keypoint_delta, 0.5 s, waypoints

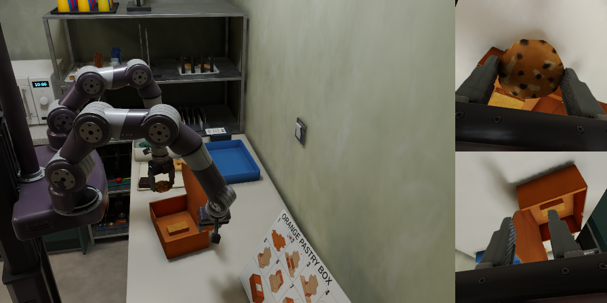R -52 801 936, -21 87 46, -96 -9 -27, 44. L -265 871 1288, -1 100 0, 77 0 64, 82. Base. Camera 1803, 1 48 88, 100 -2 0

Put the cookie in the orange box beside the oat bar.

R500500499 L588503322511501476491500525
